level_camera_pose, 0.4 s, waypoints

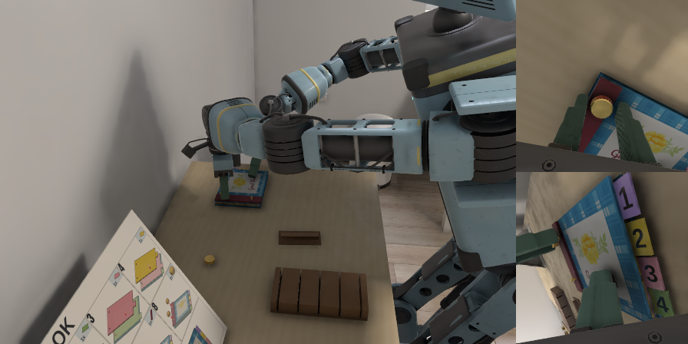R -28 709 1168, -27 57 -78, 17 82 54, 0. L -100 697 1064, 0 100 0, -11 0 99, 31. Base. Camera 1537, -1 52 86, 100 2 0
R493677542473557422517582554000 L475674516500600500489500599031 B500500500

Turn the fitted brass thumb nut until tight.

R493678542473557423518582554000 L475674516500600500417500556031
